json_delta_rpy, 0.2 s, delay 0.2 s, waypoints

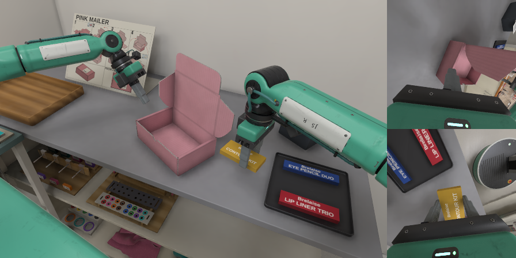R 594 -121 970, 0 -1 -100, -99 15 0, 54. L 669 291 963, 3 -59 -81, -3 -81 59, 0. Base. Camera 99 -220 1423, 69 38 -61, 51 -86 4

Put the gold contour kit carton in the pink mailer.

{"right": {"position": {"x": -26.6, "y": 93.0, "z": 0.2}, "rotation": {"roll": -0.1, "pitch": 0.1, "yaw": -6.5}, "grip": 0.43}, "left": {"position": {"x": 0.4, "y": -0.9, "z": 0.2}, "rotation": {"roll": -0.1, "pitch": 0.0, "yaw": -0.2}}, "base": {"forward": -0.1, "left": -0.2, "turn_left": 0.0}}
